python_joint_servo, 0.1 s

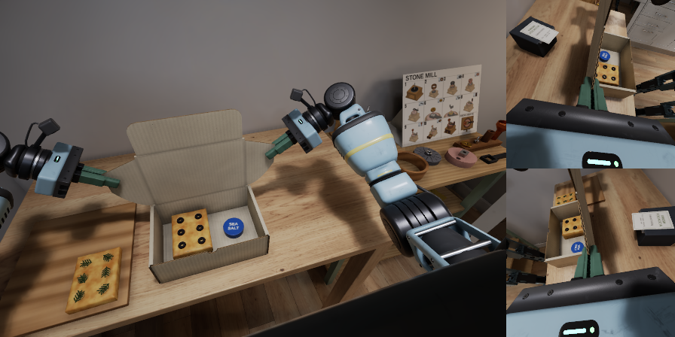R joints 56 24 -14 70 86 -99 -67, 547 -201 195, 0 82 -57, 100 -1 0, 2. L joints 59 25 -22 70 90 -95 -66, 549 173 197, -2 -82 -58, -100 3 0, 2. Torso joints 514. Base. Camera 96 -23 585, 70 -21 -68, -28 -96 0
right.servo_j([0.982, 0.422, -0.249, 1.226, 1.499, -1.736, -1.177])
right.gripper.move(0.002)
left.servo_j([1.030, 0.436, -0.389, 1.220, 1.567, -1.662, -1.160])
left.gripper.move(0.002)
torso.move(0.514)
base.move(0.000, 0.000, 0.000)

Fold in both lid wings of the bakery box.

right.servo_j([0.964, 0.428, -0.241, 1.258, 1.495, -1.721, -1.151])
right.gripper.move(0.000)
left.servo_j([1.010, 0.444, -0.382, 1.257, 1.560, -1.641, -1.128])
left.gripper.move(0.000)
